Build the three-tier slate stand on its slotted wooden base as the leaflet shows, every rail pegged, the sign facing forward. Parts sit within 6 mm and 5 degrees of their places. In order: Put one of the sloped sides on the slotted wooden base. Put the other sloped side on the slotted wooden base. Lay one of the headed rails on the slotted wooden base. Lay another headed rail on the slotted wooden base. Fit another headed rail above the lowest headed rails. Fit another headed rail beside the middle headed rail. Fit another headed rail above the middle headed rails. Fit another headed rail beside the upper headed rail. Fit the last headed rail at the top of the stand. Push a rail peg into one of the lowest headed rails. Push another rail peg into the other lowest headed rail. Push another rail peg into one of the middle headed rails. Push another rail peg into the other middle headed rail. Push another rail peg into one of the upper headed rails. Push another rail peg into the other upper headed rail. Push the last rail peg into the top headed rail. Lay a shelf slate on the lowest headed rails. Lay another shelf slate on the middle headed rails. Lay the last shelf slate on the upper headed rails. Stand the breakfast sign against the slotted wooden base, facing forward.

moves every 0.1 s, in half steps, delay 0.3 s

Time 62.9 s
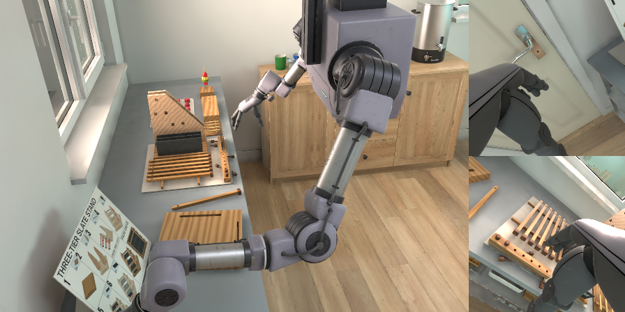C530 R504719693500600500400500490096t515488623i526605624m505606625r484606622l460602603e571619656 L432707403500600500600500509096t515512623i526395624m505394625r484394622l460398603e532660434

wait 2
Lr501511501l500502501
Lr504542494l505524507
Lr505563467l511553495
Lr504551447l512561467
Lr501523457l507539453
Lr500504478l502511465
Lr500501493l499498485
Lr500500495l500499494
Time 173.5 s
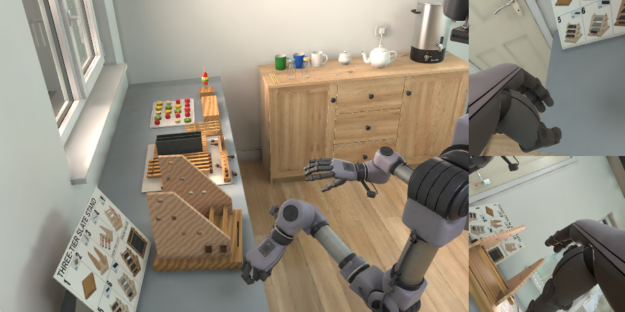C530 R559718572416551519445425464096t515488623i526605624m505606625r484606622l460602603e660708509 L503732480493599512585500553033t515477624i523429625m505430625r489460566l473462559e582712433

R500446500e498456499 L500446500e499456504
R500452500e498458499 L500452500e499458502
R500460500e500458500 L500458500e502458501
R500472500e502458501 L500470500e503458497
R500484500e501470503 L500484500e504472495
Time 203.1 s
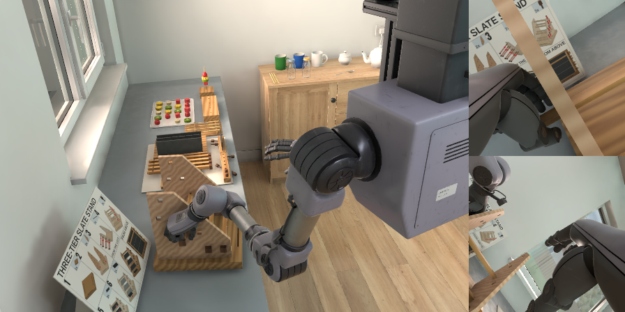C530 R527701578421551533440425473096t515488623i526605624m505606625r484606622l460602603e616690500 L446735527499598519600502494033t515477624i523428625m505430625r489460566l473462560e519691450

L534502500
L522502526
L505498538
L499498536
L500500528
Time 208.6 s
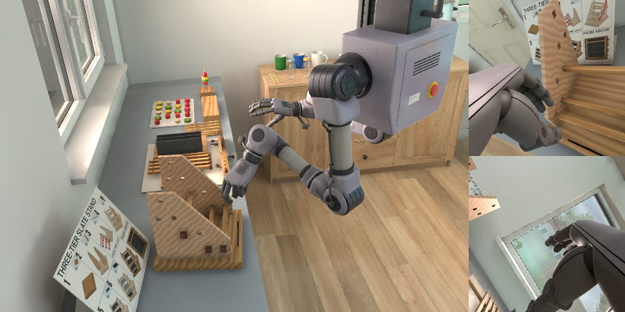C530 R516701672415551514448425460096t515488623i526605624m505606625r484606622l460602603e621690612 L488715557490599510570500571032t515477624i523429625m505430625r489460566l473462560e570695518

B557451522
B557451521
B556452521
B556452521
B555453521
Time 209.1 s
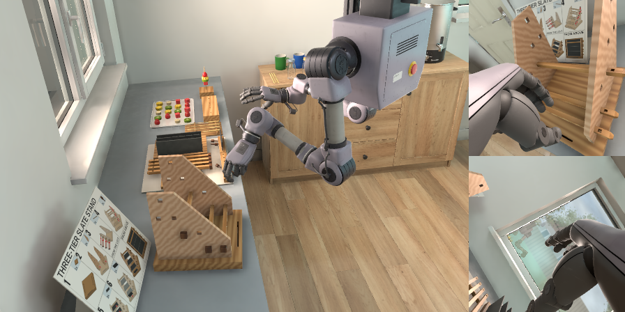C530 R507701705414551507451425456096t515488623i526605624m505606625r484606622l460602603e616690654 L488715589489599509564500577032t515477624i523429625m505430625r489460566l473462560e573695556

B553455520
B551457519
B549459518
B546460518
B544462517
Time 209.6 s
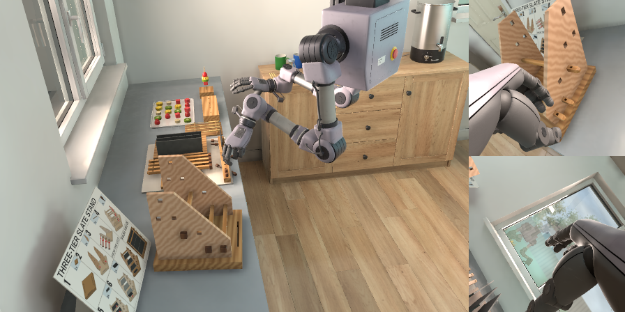C530 R496701735414551500455425452096t515488623i526605624m505606625r484606622l460602603e609690693 L486715617488599508558500581032t515477624i523429625m505430625r489460566l473462560e573695592

B541465515
B539467514
B535470513
B531472513
B528475511
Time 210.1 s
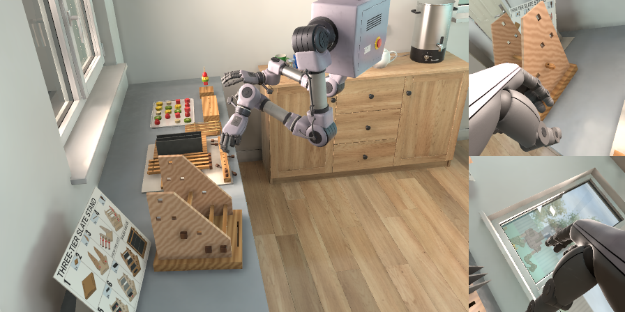C530 R485701759414551495458425449096t515488623i526605624m505606625r484606622l460602603e600690725 L483715641488599507553500585032t515477624i523429625m505430625r489460566l473462560e571695622

B525478510
B523480509
B519483507
B515487505
B512490504
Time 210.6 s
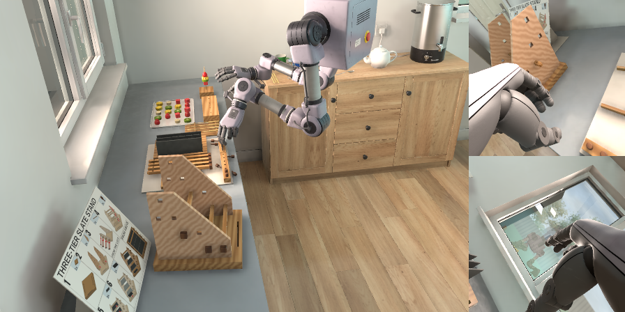C530 R477701774415551491460425448096t515488623i526605624m505606625r484606622l460602603e593690746 L480715656487599507549500587032t515477624i523429625m505430625r489460566l473462560e569695642

B508493504
B504496502
hold
hold
hold
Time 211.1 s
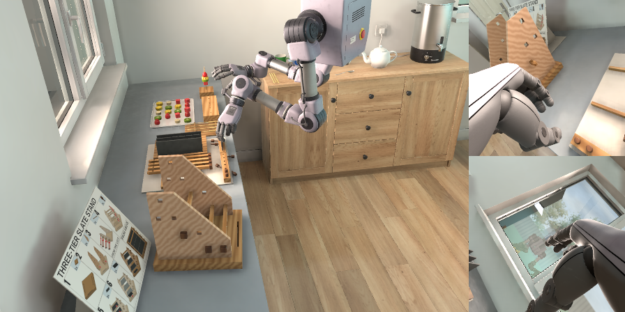C530 R473701781415551490461425447096t515488623i526605624m505606625r484606622l460602603e590690756 L478715663487599507548500588032t515477624i523429625m505430625r489460566l473462560e567695651

hold
L485516511500490500500t500498500i500501500m500502500
L468536526500480500500t500495500i500504500m500505500
L453552540500470500500t500495500i500504500
L446562546500464500500t500495500i500504500m500505500
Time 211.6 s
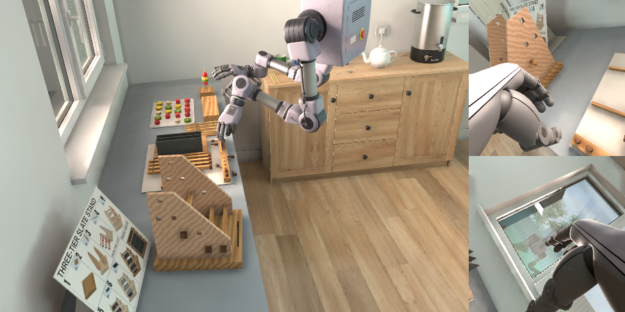C530 R474701781415551490461425447096t515488623i526605624m505606625r484606622l460602603e590690756 L478715663487599506547500588032t515477624i523429625m505430625r489460566l473462560e567695652

L441566548500462500500t500499500i500500501m500501500
L441566548500462500500t501491498i500504499m500504499r500500499l500500499
L441566548500462500500t500499500i500501500m500501500r500499500l500501500
L442564546500464500500t500496499i500504499m500502499
L452554537502470501500t501488496i499508498m500506497r500500498l500500498
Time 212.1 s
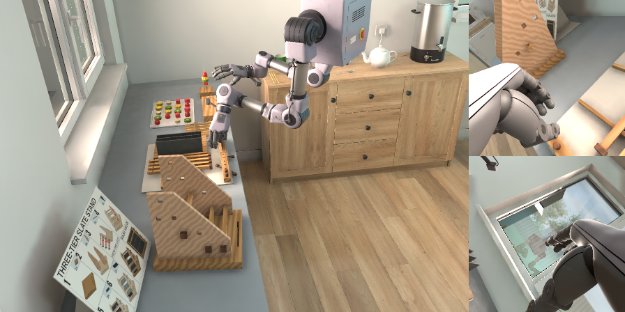C530 R474701781415551490461425447096t515488623i526605624m505606625r484606622l460602603e590690756 L465731674486599502519500598022t515471624i522433626m505436625r489460566l473462560e552695663

L466540528502476501500t500502500i500499500m500499500r500501500l500499500
L484522513i500498501
L496508505500496500500m500496502r500500501l500500501
hold
L500500500t500501501
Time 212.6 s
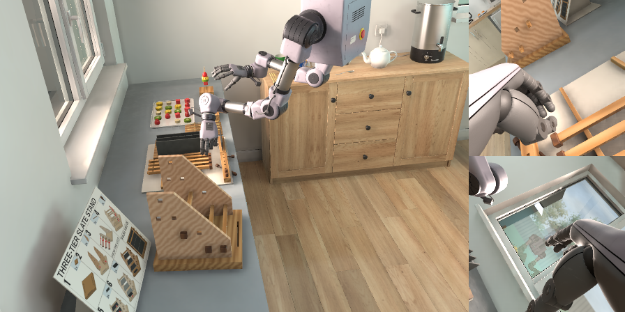C530 R474701781415551490461425447096t515488623i526605624m505606625r484606622l460602603e590690756 L453744684486599498491500600010t516464622i522438624m505439624r489460565l473462559e532690675

L500502500
L500518500
L501538498
L498552499
L498558499
L500554500
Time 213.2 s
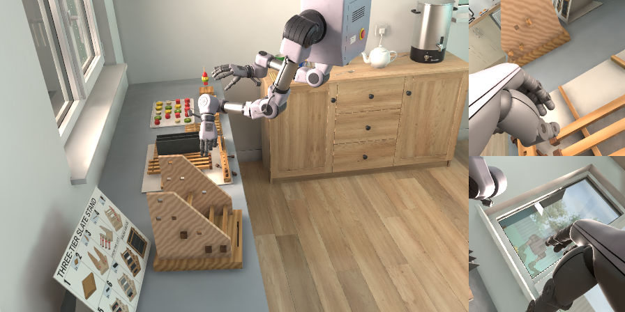C530 R474701781415551490461425447096t515488623i526605624m505606625r484606622l460602603e590690756 L453746684486599498491500600019t515470624i522436626m505437625r489460566l473462559e530689676

L503546499
L500534500
L500524500
L500514500
hold
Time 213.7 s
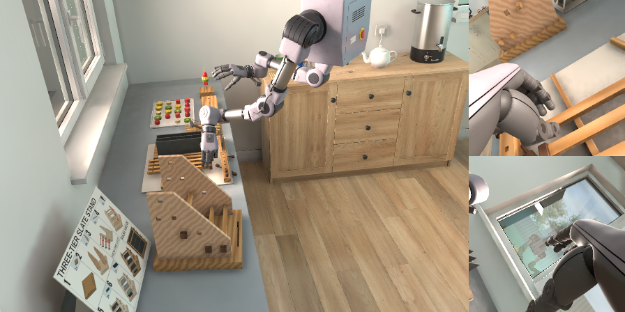C530 R474701781415551490461425447096t515488623i526605624m505606625r484606622l460602603e590690756 L452760684486599498491500600018t515470624i522436626m505437625r489460566l473462559e527688678

hold
hold
Lt500496500i500504500m500503500
Lt500495500i499506500m500504500
Lt500495500m500505500
Lt500495500i499506500m500505500
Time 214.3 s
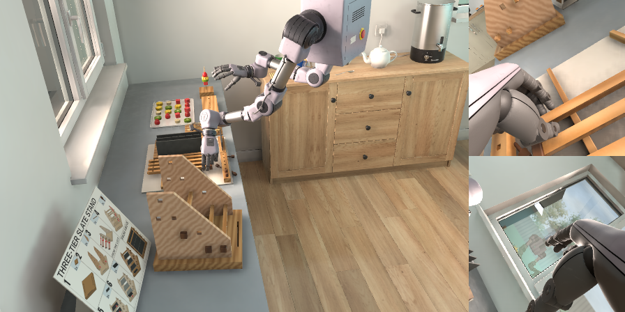C530 R474701781415551490461425447096t515488623i526605624m505606625r484606622l460602603e590690756 L452763684486599498491500600018t515470624i522436626m505437625r489460566l473462559e526687678

Lt500493498i500504499m500502499
Lt502479492i499510496m500508496r500500498l500500498
Lt504467484i499516492m500513492r500500497
Lt505465482i498519491m500516491l500500497
Li498520491m500517491r500500497
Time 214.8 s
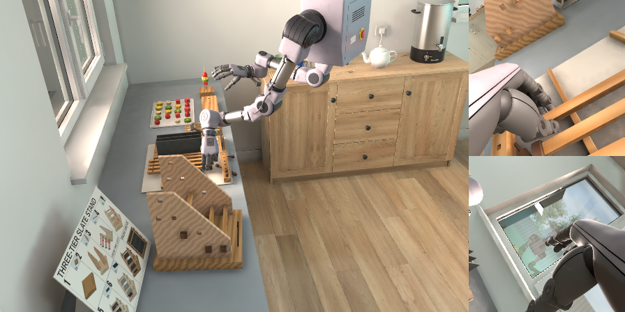C530 R474701781415551490461425447096t515488623i526605624m505606625r484606622l460602603e590690756 L452763684486599498491500600011t515467625i521441626m505441626r489460566l473462559e526687678

Lr500500497l500500498
Ll500500498
Lr500500497l500500498
hold
Lr500499497l500499498
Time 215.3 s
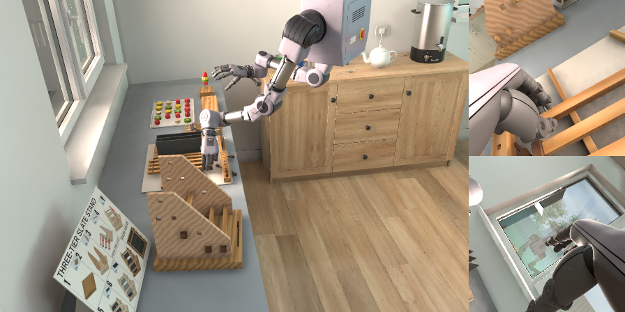C530 R474701781415551490461425447096t515488623i526605624m505606625r484606622l460602603e590690756 L452763684486599498491500600008t515464624i521441625m505441625r489460562l473462556e526687678

hold
hold
L500490500r500499499l500499498
L500472500
L501448498500502500500
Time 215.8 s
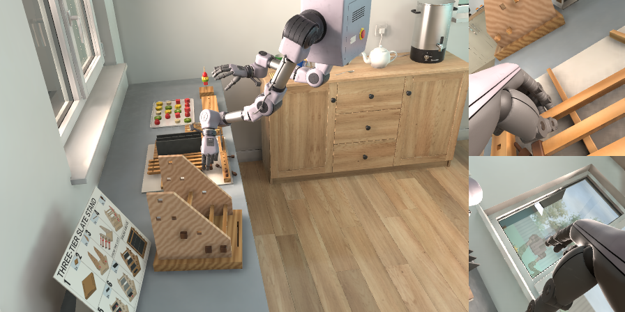C530 R474701781415551490461425447096t515488623i526605624m505606625r484606622l460602603e590690756 L452763684486599498491500600008t515464624i521441625m505441625r488459557l473461553e526687678

L503424497500506500500r500499499l500499499
L509414493498516499500
L518424486496526499500
L526436482496534500500
L527440480496538500500
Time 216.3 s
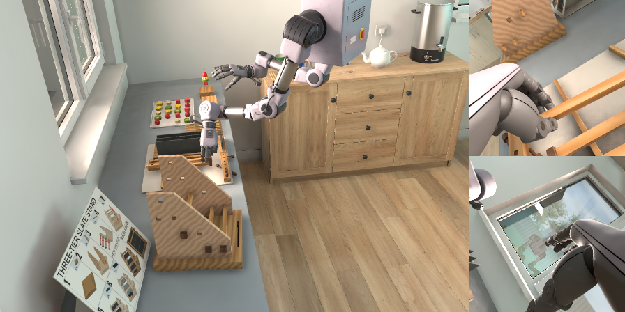C530 R474701781415551490461425447096t515488623i526605624m505606625r484606622l460602603e590690756 L453750683486599499494500600008t515464624i521441625m505441625r488458556l472460551e530689676

L526442482496540500500
L523446485496538500500
L522448487496538500500
L521448489496538500500
L521452491496538499500
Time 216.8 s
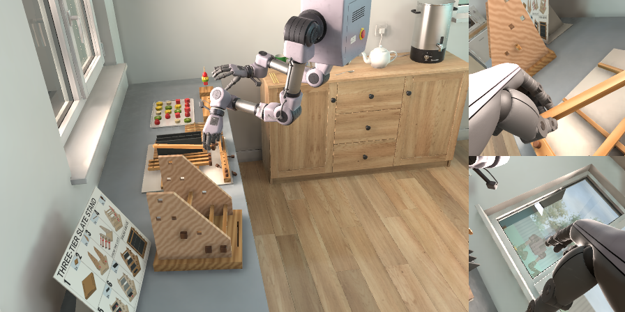C530 R474701781415551490461425447096t515488623i526605624m505606625r484606622l460602603e590690756 L459733679486599500526503596008t515464624i521441625m505441625r488457556l472460550e545694669

L517452494496540499500
L517456496496538500500
L517458496496538500500
L516462498496538500500
L515460501497538501500
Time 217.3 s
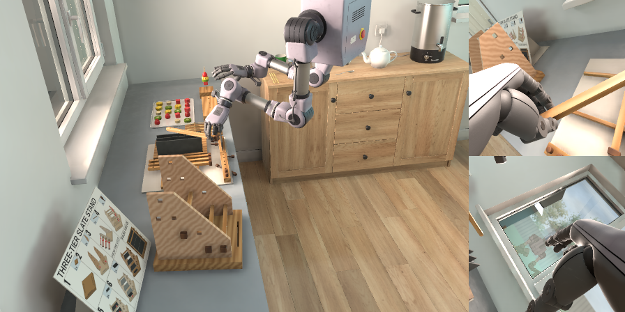C530 R474701781415551490461425447096t515488623i526605624m505606625r484606622l460602603e590690756 L464721677487599502555506583008t515464624i521441625m505441625r488457556l472460550e556695664

L514462503498538499500
L513466505496538499500
L510468506496538500500
L512470507496538500500
L512472509498538499500
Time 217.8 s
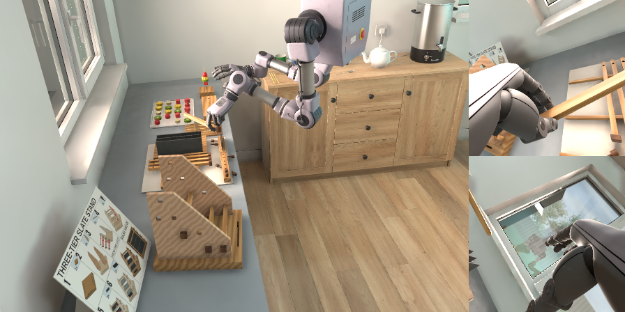C530 R474701781415551490461425447096t515488623i526605624m505606625r484606622l460602603e590690756 L469711676488599503581508558008t515464624i521441625m505441625r488457556l472460550e565695661

L508474512498538499500
L508476514496538499500
L507478515496538500500
L506480517497538501500
L506484517498538499500
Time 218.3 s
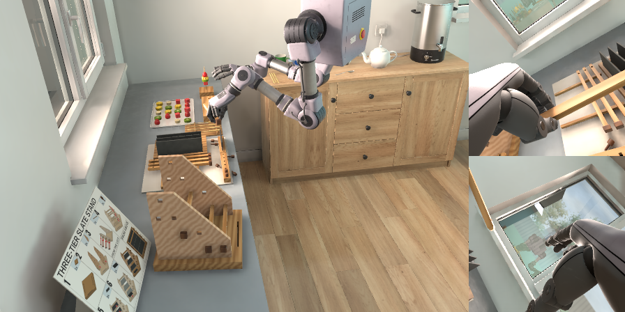C530 R474701781415551490461425447096t515488623i526605624m505606625r484606622l460602603e590690756 L471703679489599503596510526008t515464624i521441625m505441625r488457556l472460550e568695659

L505484519496538499500
L502484522496538499500
L501488526498538499500
L501490526498536499500
L503492527498536499500
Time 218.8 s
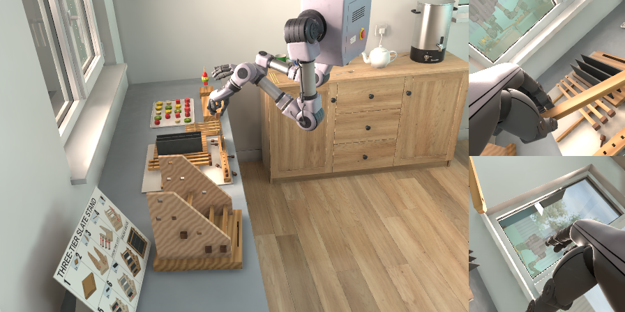C530 R474701781415551490461425447096t515488623i526605624m505606625r484606622l460602603e590690756 L473697684491600503599510487008t515464624i521441625m505441625r488457556l472460550e566695656

L501494530498538499500t506467483i498521491
L499496530496536499500
L498498527498532499500
L498498521500524500500
L499500508
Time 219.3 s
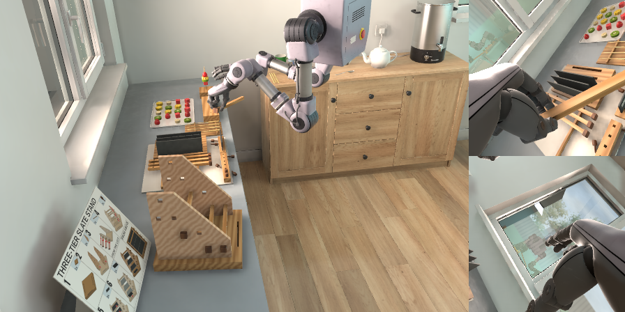C530 R474701781415551490461425447096t515488623i526605624m505606625r484606622l460602603e590690756 L474695691492600503589508454008t515464624i521441625m505441625r488457556l472460550e559696653

L499500502500502500500
hold
hold
B499501500
B496503499
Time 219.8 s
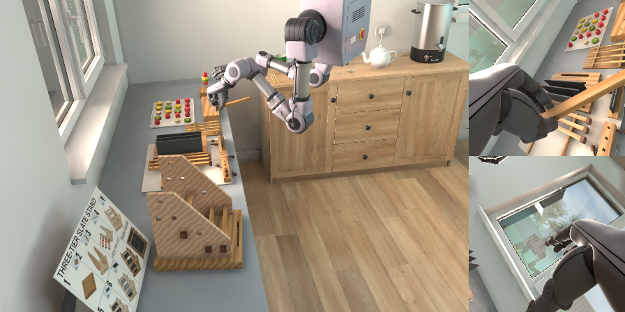C530 R474701781415551490461425447096t515488623i526605624m505606625r484606622l460602603e590690756 L473695695492600502581508442008t515464624i521441626m505441625r488457556l472460550e555696652

B493506497
B489509495
B484512494
B480515493
B477518492
B474521490
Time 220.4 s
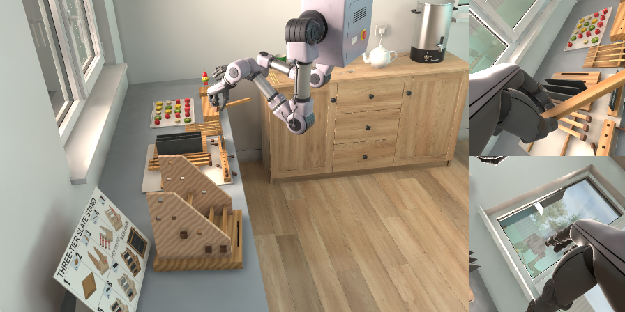C530 R475701779415551490461425447096t515488623i526605624m505606625r484606622l460602603e591690753 L474695692492600503581508442008t515464624i521441626m505441625r488457556l472460550e556696649

B470524488
L501500498 B467526487
B464529487
B460532486
B457534484
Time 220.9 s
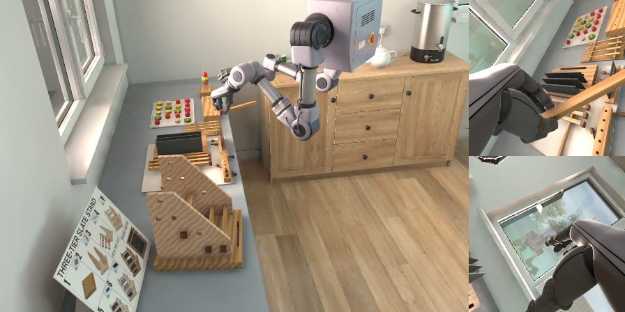C530 R483701767414551493459425449096t515488623i526605624m505606625r484606622l460602603e598690737 L479695681493600503579508439008t515464624i521441626m505441625r488457556l472460550e559696635

B454536482
B452538482
B451540481
B448543480
B446544479
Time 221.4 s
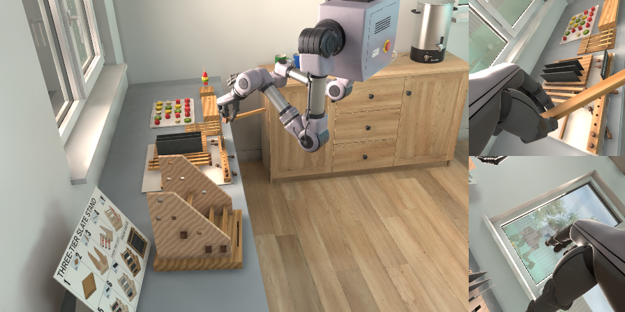C530 R493701749414551497456425451096t515488623i526605624m505606625r484606622l460602603e608690711 L485695663493600503576508435008t515464624i521441626m505441625r488457556l472460550e563696611

B444545479
B444545479
B442547478
B441548477
B440549477
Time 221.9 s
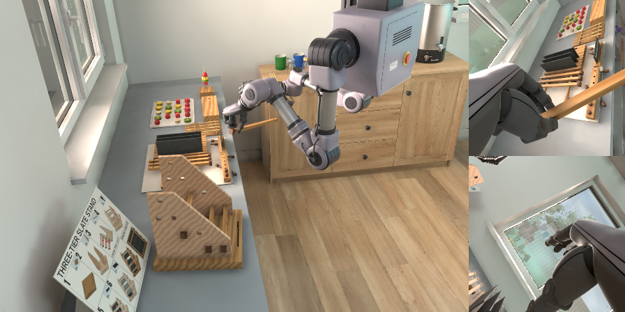C530 R508701719414551504452425455096t515488623i526605624m505606625r484606622l460602603e618690675 L493695634493600504571507429008t515464624i521441626m505441625r488457556l472460550e566696579

B440548477
B440548478
Lt505467484 B440549477
B441548478
B442547478
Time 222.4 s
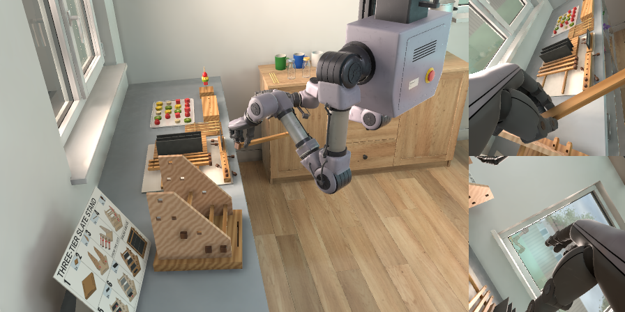C530 R521701688415551511449425459096t515488623i526605624m505606625r484606622l460602603e627690635 L499695604493600504564508424008t515464624i521441626m505441625r488457556l472460550e567696543

B443546478
B444546478
B446544479
B447542480
B449541481
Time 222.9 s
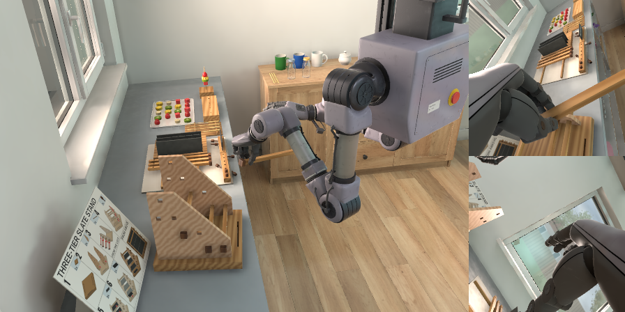C530 R531701655416551519446425463096t515488623i526605624m505606625r484606622l460602603e632690593 L502695573494600505558508419008t515464624i521441626m505441625r488457556l472460550e565696506

B451539482
B453537482
B455536483
B459533485
B462530486
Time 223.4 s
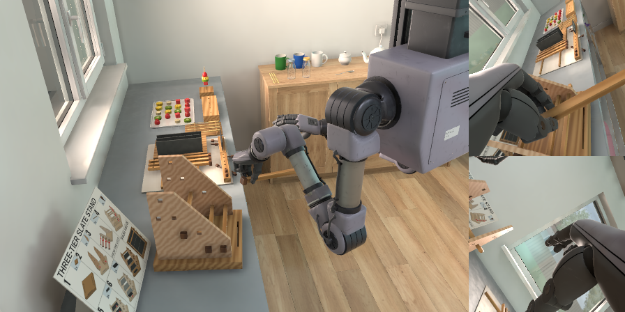C530 R538701625418551525443425467096t515488623i526605624m505606625r484606622l460602603e634690556 L502695546494600505552508415008t515464624i521441626m505441625r488457556l472460550e561696475

B465528486
B469525488
B471523489
B474520491
B479517492
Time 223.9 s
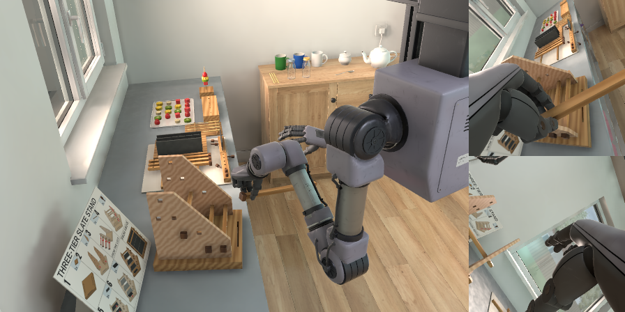C530 R541701601419551529441425471096t515488623i526605624m505606625r484606622l460602603e634690527 L502695525494600506547508412008t515464624i521441626m505441625r488457556l472460550e556696450

B482514493
B486511494
B490508496
B494505498
hold
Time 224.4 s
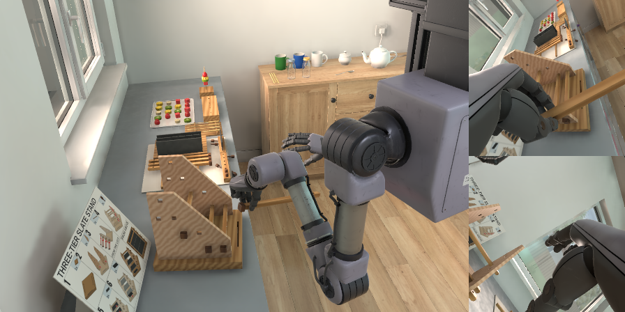C530 R543701588420551532440425472096t515488623i526605624m505606625r484606622l460602603e632690510 L501695512495600506544508410008t515464624i521441626m505441625r488457556l472460550e552696436

hold
hold
hold
hold
L487512482501490498500
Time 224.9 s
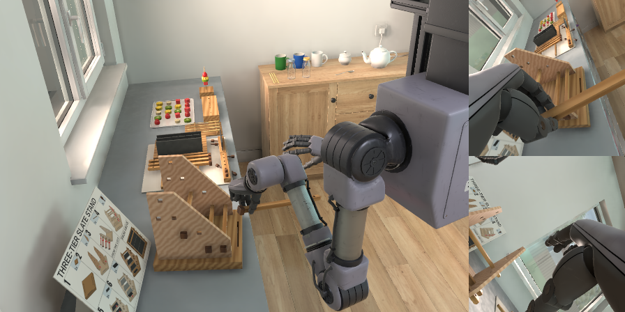C530 R543701584421551533440425473096t515488623i526605624m505606625r484606622l460602603e632690506 L500695509495600506543508410008t515464624i521441626m505441625r488457556l472460550e551696432

L476526463503480497500
L469538441506472496500
L468544428506466496500
L470546422506464496500
L471548418507464494500
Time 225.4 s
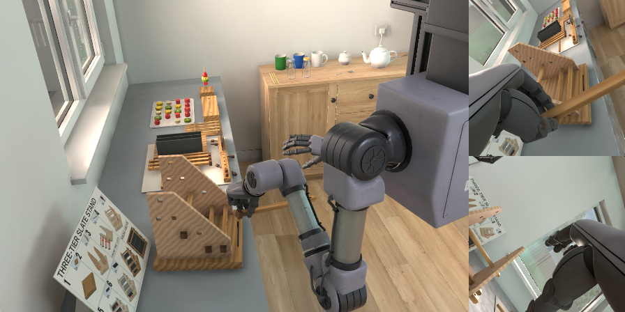C530 R543701585421551533440425473096t515488623i526605624m505606625r484606622l460602603e632690506 L499697507495600506547508412008t515464624i521441626m505441625r488457556l472460550e548695425

L472548416507464494500
L471548418506464496500
L472546423506464496500
L468548426507462494500
L459548429507462494500
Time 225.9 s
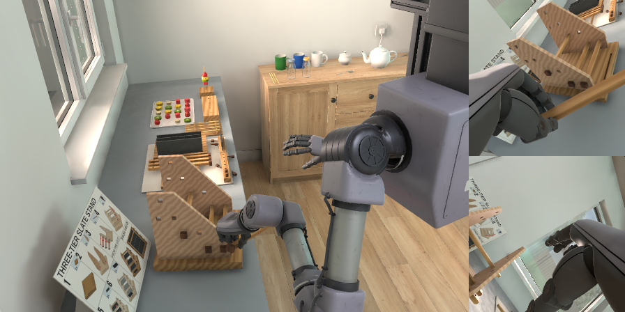C530 R543701584421551532440425473096t515488623i526605624m505606625r484606622l460602603e632690506 L490710485497599510575509434008t515464624i521441626m505441625r488457556l472460550e536681388

L451548432507462494500
L442546444506462496500
L434546453506462496500
L424546464507464494500
L416542472506466496500t504468484i498522490
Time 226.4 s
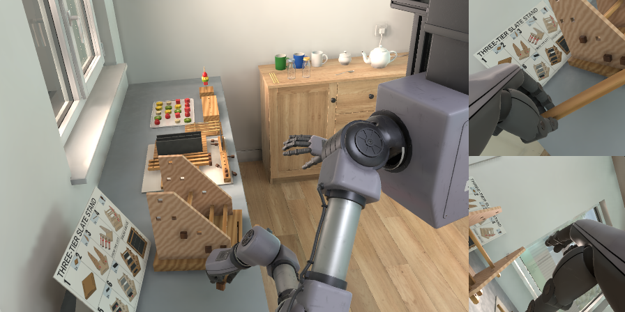C530 R543701585421551533440425473096t515488623i526605624m505606625r484606622l460602603e632690506 L480723466498599515592508463008t515464624i521441626m505441625r488457556l472460550e522660371

L426532487503474497500
L448524495503482497500
L473510498501490498500
L490502498
hold
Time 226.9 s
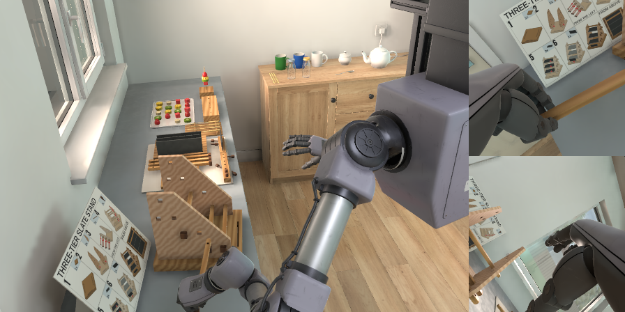C530 R543701585421551533440425473096t515488623i526605624m505606625r484606622l460602603e632690506 L461734457497598519600505492008t515464624i521441625m505441625r488457556l472460550e512657374

hold
hold
hold
L500500511
L501500524
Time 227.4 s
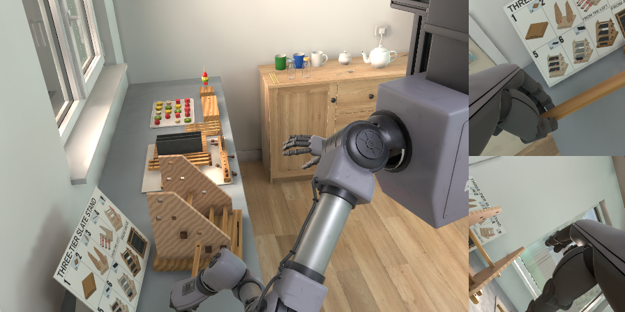C530 R543701585421551533440425473096t515488623i526605624m505606625r484606622l460602603e632690506 L457735457497598519600504497008t515464624i521441625m505441625r488457556l472460550e511659376

L503498531501498498500
L503498531
L501498530
L501500526498498499500
L501500515
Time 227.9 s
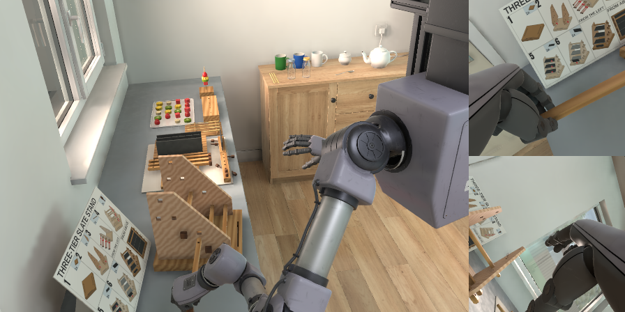C530 R543701585421551533440425473096t515488623i526605624m505606625r484606622l460602603e632690506 L458735462498598519600503498008t515464624i521441625m505441625r488457556l472460550e514664378

L500500504500500500500
hold
L500498500
hold
L501500509501500498500
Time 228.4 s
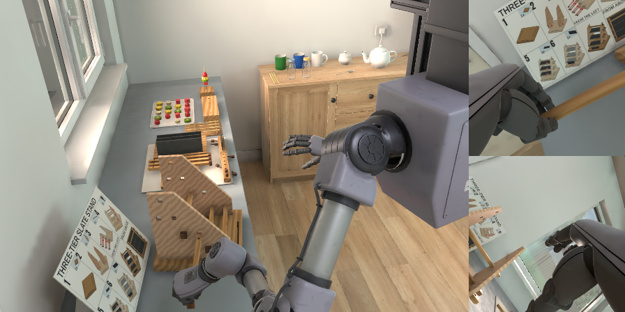C530 R543701585421551533440425473096t515488623i526605624m505606625r484606622l460602603e632690506 L458735466498598519600503498008t515464624i521441625m505441625r488457556l472460550e517670383

L500500517
L500498522
L502498518
L501500509
hold
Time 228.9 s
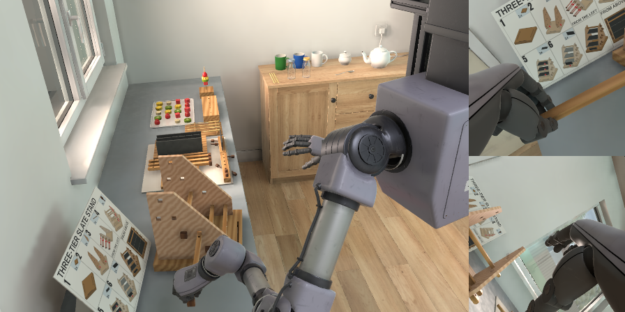C530 R543701585421551533440425473096t515488623i526605624m505606625r484606622l460602603e632690506 L458735469499598519600502498008t515464624i521441625m505441625r488457556l472460550e518672385

Lt506467484m500516492
hold
L500500504
L499500525
L500500551
L502500578
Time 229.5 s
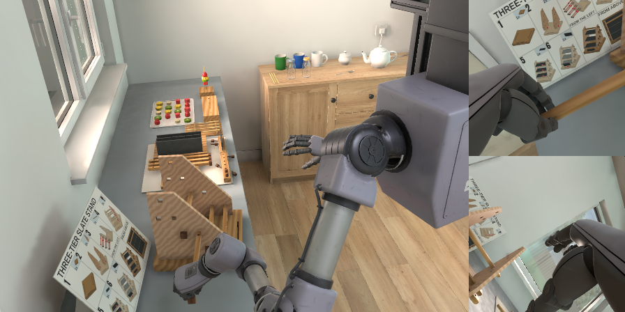C530 R543701585421551533440425473096t515488623i526605624m505606625r484606622l460602603e632690506 L458735470499598519600502498008t515464624i521441625m505441625r488457556l472460550e519674387

L503498593
L501498599
L501500599
L500500601
L501500599
